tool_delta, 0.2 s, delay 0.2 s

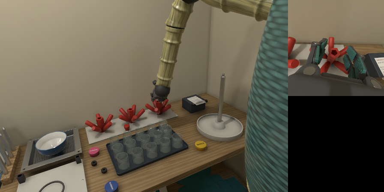R 45 530 1112, -7 58 81, 100 0 8, 60. Camera 673, -4 42 91, 100 9 0

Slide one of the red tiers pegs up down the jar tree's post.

R472502539500500500500
